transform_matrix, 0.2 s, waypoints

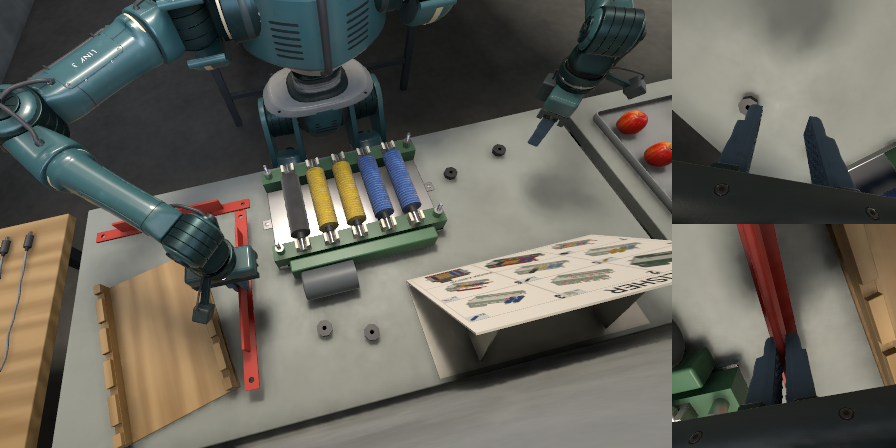R 457 -263 891, 0 -1 -100, -3 -100 1, 5. L 320 400 967, 0 0 -100, 64 -77 0, 38. Base. Camera 690 -85 1491, -46 5 -89, 23 97 -7
right matrix: 0.999 -0.033 -0.003 0.457 -0.034 -0.999 -0.011 -0.263 -0.003 0.011 -1.000 0.891; gripper: 0.005
left matrix: 0.767 0.642 0.001 0.320 0.642 -0.767 0.000 0.400 0.001 0.001 -1.000 0.967; gripper: 0.038
base: 0.000 0.000 0.000

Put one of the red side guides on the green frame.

right matrix: 0.977 -0.215 -0.005 0.448 -0.215 -0.977 -0.010 -0.233 -0.003 0.011 -1.000 0.947; gripper: 0.000
left matrix: 0.767 0.642 0.001 0.320 0.642 -0.767 0.000 0.400 0.001 0.001 -1.000 0.966
